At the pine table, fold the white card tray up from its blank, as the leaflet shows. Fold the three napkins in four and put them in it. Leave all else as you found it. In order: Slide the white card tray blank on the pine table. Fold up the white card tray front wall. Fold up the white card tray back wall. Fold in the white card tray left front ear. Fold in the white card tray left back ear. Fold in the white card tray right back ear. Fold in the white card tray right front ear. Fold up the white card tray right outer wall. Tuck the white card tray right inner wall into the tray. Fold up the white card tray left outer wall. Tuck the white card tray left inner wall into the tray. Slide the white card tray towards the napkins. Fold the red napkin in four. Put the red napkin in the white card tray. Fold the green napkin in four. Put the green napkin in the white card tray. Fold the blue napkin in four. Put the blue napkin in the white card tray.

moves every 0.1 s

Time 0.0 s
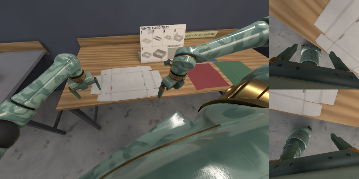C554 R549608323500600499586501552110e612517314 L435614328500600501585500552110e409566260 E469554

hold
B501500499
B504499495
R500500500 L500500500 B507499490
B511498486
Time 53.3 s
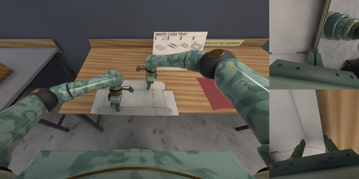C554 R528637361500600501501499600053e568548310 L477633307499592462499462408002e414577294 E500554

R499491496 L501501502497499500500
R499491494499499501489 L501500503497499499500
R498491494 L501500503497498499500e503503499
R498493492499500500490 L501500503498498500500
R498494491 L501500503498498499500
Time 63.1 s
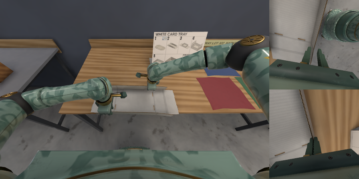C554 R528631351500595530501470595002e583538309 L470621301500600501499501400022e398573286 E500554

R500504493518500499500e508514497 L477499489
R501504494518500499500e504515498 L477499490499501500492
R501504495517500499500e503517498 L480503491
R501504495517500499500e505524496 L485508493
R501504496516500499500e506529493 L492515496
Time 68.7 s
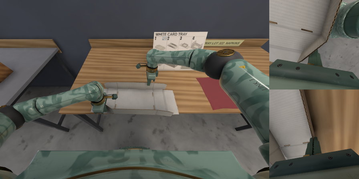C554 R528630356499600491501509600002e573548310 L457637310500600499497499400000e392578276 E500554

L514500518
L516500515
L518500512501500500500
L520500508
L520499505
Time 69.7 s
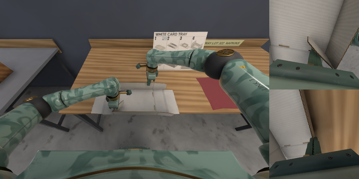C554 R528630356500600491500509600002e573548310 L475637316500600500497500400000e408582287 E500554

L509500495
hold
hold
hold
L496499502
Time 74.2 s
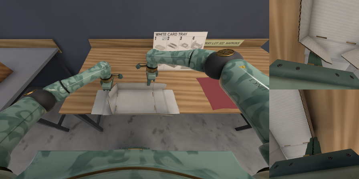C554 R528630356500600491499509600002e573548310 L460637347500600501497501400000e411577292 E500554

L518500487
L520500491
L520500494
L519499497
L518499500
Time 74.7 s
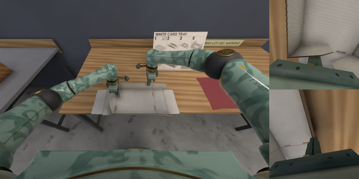C554 R528630356500600491499509600002e573548310 L471637342500600500497500400000e416579294 E500554

L517500502
L515500503
L511499504
L509499504
L506500503
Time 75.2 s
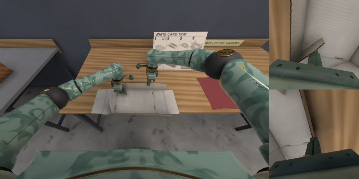C554 R528630356499600491500509600002e573548310 L478637344500600500497500400000e423579296 E500554

L504500502
hold
hold
hold
L497498498
L492497496
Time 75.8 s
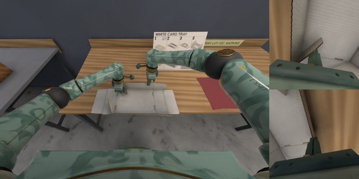C554 R528630356499600491500509600002e573548310 L478637344500600500497500400000e423578296 E500554

L487494495
L484490495
L481486498
L481482501
L484477504
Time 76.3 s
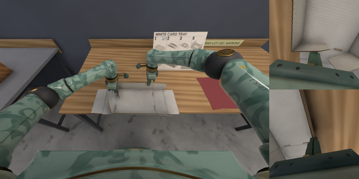C554 R528630356499600491500509600002e573548310 L469631343500600501497501400000e414575295 E500554

L490474507500500500510
L502476507500500500507
L513480507499500501512
L521486508498500501500e522494512
L523492510498500500509
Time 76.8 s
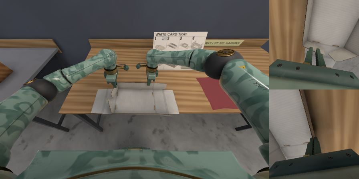C554 R528630356499600491500509600002e573548310 L472619347499600499497499400012e417569300 E500554

L524497512497500500500
L524500514497500500508
L525500514498500500500
L524500513498500500507
L522502512498500500500
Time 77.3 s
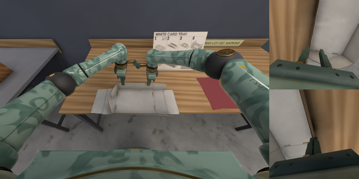C554 R528630356499600491500509600002e573548310 L484619353499600494497494400036e435566305 E500554

L520506510498500500500
L513514505
L507522500
L504527498
L503526498
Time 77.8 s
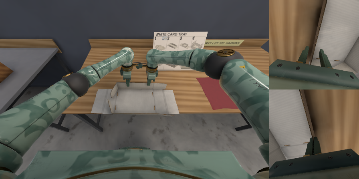C554 R528630356499600491500509600002e573548310 L492628356499600491497491400036e447568305 E500554

L502515498
L500505499
hold
L500500500500500500482
hold
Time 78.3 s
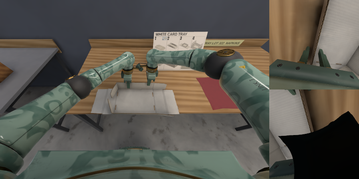C554 R528630356499600491500509600002e573548310 L492632356499600491497491400018e448570304 E500554

hold
hold
L500499500500500500482
hold
L500499499
hold
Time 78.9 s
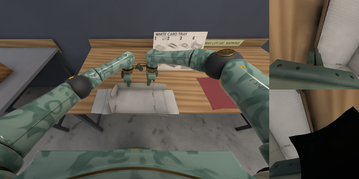C554 R528630356499600491500509600002e573548310 L492632356499600491498491400002e448569304 E500554

hold
R501501500500500499520
hold
hold
hold
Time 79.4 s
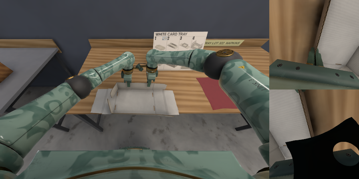C554 R528631356500600491500509600022e572548310 L492632356499600491497491400002e448569304 E500554

R501493500
R502481501e504485501
R506476502501500500496
R512481502502500500500
R520489502502500500493
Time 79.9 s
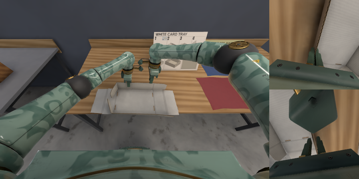C554 R532622357500600493500507600011e577542310 L492632356499600491497491400002e448569304 E500554

R525495502503500500500 L500500497
R528499502504500500496 L500500494500499500500
R529500502504500500500 L499499492499499500500
R525503501503500500495 L499499490498499500500
R518510501502500500500 L499500490
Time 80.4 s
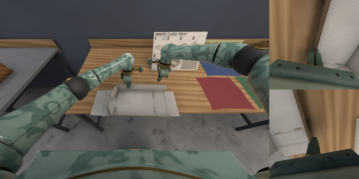C554 R547623358500600499500501600000e589540307 L492632352499599490499490401002e445571303 E500554

R511518501501500500500e503507498 L499500491498499500500
R504524500 L499500493
R501527500
R500528499
R500522499 L500499499
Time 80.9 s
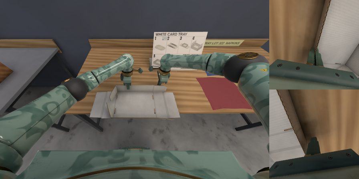C554 R549636358500600499500501600000e588548306 L492633350499599488500488401002e443572303 E500554

hold
R499501500
hold
hold
R503499495
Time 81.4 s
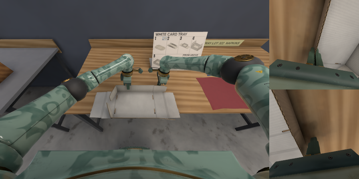C554 R548638358500600499500501600000e587550306 L492633350499599488500488401002e443572303 E500554

R505499490
R506499487
R505499484
R503499481
R501499479500500500500
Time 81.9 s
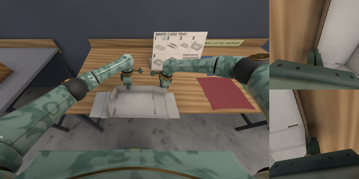C554 R551638350500600500500500600000e594548304 L492633350499599488499488401002e443572303 E500554

R497500478e509492497
R493500478
R490499480
R487499482
R483499484
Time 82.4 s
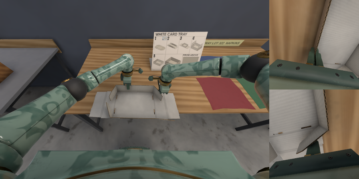C554 R546638339500600500500500600000e597544303 L492633350499599488499488401002e443572303 E500554

R481500486
R480500490
R480499494
R480499497
R481500500
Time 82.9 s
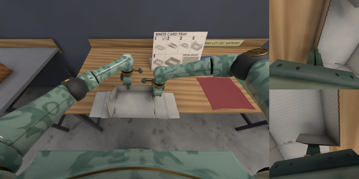C554 R535638335500600500500500600000e591545306 L492632350499599488499488401002e443572303 E500554

R484500503
R486499504
R488499504
R490499505
R493499504
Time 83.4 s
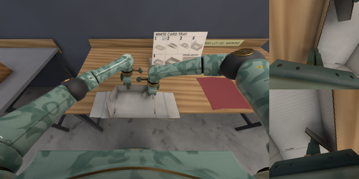C554 R529638338500600500500500600000e584546308 L492632350499599488499488401002e443572303 E500554

R496500503
hold
hold
hold
R504499497
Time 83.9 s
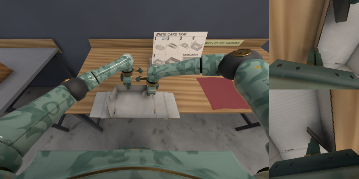C554 R528638338500600500500500600000e583546308 L492632350499599488499488401002e443572303 E500554

R509498494
R515496493
R520494494
R524491497e520489494
R527489500
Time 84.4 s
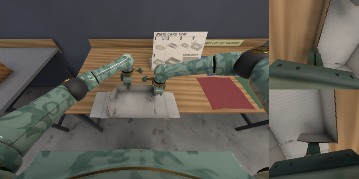C554 R539635336500600500500500600000e592543306 L492632350499599488499488401002e443572303 E500554

R528486503
R526483502
R518483489
R509485473
R505485467
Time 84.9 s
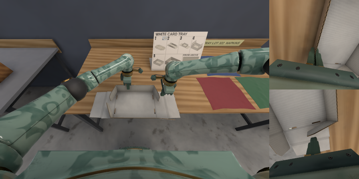C554 R549626329499600500500500600000e604536300 L492632350499599488500488401002e443572303 E500554

R505485466
R505486466
R504487466
R501490465e509489492
R499494464
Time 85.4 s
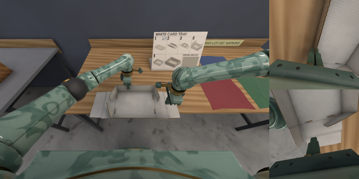C554 R550620311499600500500500600000e612530294 L492632350499599488499488401002e443572303 E500554

R497498464
R496500464
R495501463
R495501464
R496504468
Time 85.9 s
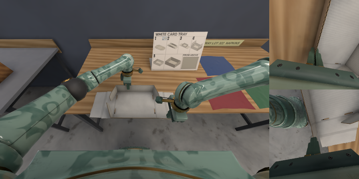C554 R548620293499600500500500600000e613531293 L492632350499599488499488401002e443572303 E500554

R497510473e497516503
R498521484e500528501
R499530494e499532500
R500534499
R500533500e496527499
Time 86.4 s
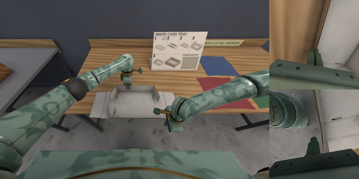C554 R547635285500600499500501600000e612544294 L492632350499599488499488401002e443572303 E500554

R500520500e499520497
Re501508497
hold
R500499500
R501500501
